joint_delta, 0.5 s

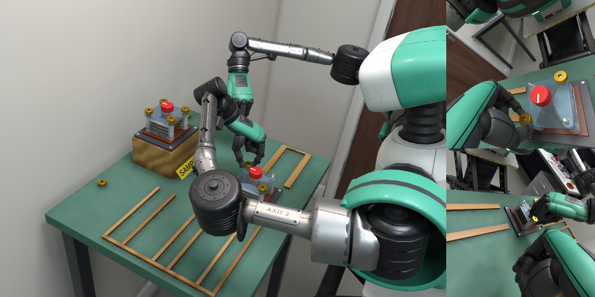R joints 108 44 -90 72 129 -99 -95, 534 -201 102, 1 1 -100, -61 79 0, 0, tips 21 44 80, 18 48 125, 6 44 74, -10 40 66, -23 39 60. L joints 93 13 -73 77 117 -99 -83, 438 -53 79, -3 -2 -100, 88 48 -4, 6, tips 20 -32 124, 15 -62 125, 7 -45 63, -10 -43 56, -22 -41 51. Torso joints 165. Base. Camera 127 748 709, 36 -74 -57, -87 -48 8

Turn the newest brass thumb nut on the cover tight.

R500500500501500500501500t500500499i500501500m500500500r500500500l500500501 L488537511550486555583494t495471487i506530486m500500500r500499500l501501501 B500500500
